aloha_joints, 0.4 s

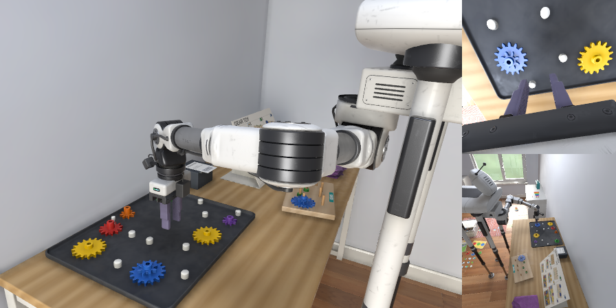R joints -94 100 96 115 83 80 148, 592 269 130, -1 0 -100, 21 -98 0, 36. Torso joints 634. Base. Camera 59 761 553, 56 -77 -32, -80 -60 5
[-1.646, 1.744, 1.684, 2.012, 1.456, 1.402, 2.584, 0.33, 0.634, 0.000, 0.000, 0.000]

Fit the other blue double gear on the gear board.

[-1.636, 1.664, 1.783, 1.818, 1.534, 1.347, 2.700, 0.33, 0.634, 0.000, 0.000, 0.000]
